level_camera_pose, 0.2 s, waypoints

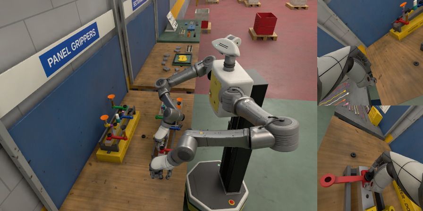R -29 1023 951, -1 100 2, -69 1 -72, 24, tips 14 23 134, 17 78 135, 7 47 80, -11 43 71. L -30 801 574, 0 100 0, 99 0 -16, 26, tips 14 -21 134, 16 -80 136, 7 -47 80, -11 -44 71. Base. Camera 1134, -3 58 81, 100 5 0
R493756488499600502431501428024t500500500i500500500m500500500r500500500 L492700394500600500599500484026t500500500i500500500m500500500r500500500 B500500500

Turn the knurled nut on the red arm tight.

R493755488499600501449500414024i500500501m500500501r500500501 L492700393500600500599500485026i499500500
